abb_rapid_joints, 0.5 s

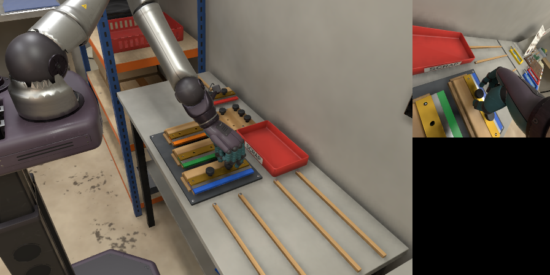R joints -39 72 -48 119 143 15 -64, 466 -114 908, 0 0 -100, 56 -83 0, 22, tips 15 21 125, 15 73 125, 6 44 74, -10 41 66, -22 39 60. Torso joints 838. Base. Camera 76 -731 1552, 36 71 -61, 89 -46 0
MoveAbsJ [-39.0,72.1,-48.2,118.9,142.8,14.7,-63.7], vmax, fine, tool0;
g_MoveTo 22.0;
Set_thumb [14.9,21.0,124.6];
Set_index [15.4,72.6,125.4];
Set_middle [5.8,43.5,73.6];
Set_ring [-9.6,40.7,66.2];
Set_little [-21.7,38.8,59.7];
Set_torso [838.4];
Set_base [0.0,0.0,0.0];

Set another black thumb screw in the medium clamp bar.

MoveAbsJ [-47.4,67.9,-49.8,117.4,136.8,15.3,-66.5], vmax, fine, tool0;
g_MoveTo 22.1;
Set_thumb [14.3,20.4,124.7];
Set_index [15.2,72.0,125.4];
Set_middle [5.8,43.7,74.0];
Set_ring [-9.6,40.8,66.4];
Set_little [-21.6,38.7,59.7];
